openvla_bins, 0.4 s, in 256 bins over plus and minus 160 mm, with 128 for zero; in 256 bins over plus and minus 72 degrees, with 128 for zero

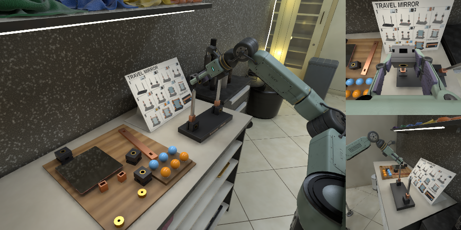R 108 -152 939, -58 29 76, 67 -36 65, 49. Base. Camera 625, 1 -87 -50

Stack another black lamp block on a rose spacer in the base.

127 134 131 128 128 128 79 128 128 128
